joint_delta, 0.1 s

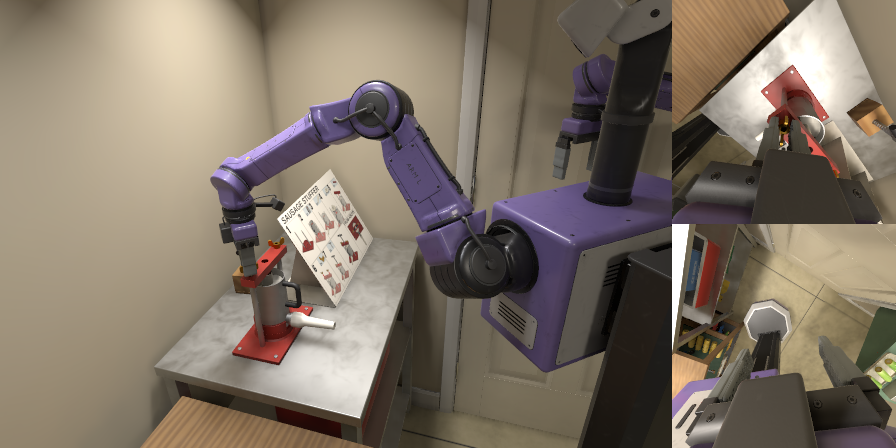R joints 155 66 68 129 1 -130 111, 301 -220 378, 0 0 -100, 0 -100 0, 94. L joints 147 9 -46 90 40 -72 58, 431 560 241, 0 1 -100, 100 4 0, 17. Torso joints 786. Base. Camera -395 618 722, 86 -28 -43, -34 -94 -6

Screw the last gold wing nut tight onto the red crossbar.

R501502500501501499501500 L502498499503500501499484 B500500500
